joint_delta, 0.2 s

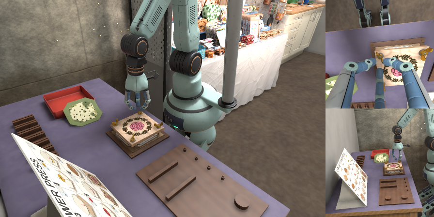R joints -7 -10 136 -2 42 -46, 271 33 88, 0 0 -100, 59 81 0, 20, tips 0 -18 147, 15 9 147, -16 9 147. Torso joints 149. Base. Camera 690 650 560, -56 -62 -54, -75 66 1

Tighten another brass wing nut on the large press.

R500499501500500478499t500500500i500500500m500500500 B500500500
